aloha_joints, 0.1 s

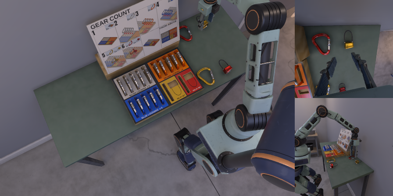R joints 21 39 9 83 -15 59 -19, 567 -183 101, -4 -12 -99, 22 -97 10, 60. Torso joints 355. Base. Camera 32 454 1143, 28 -15 -95, -48 -88 0
[0.368, 0.688, 0.152, 1.450, -0.256, 1.032, -0.338, 0.43, 0.355, 0.000, 0.000, 0.000]

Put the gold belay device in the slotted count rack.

[0.433, 0.778, 0.159, 1.315, -0.177, 1.065, -0.340, 0.43, 0.355, 0.000, 0.000, 0.000]
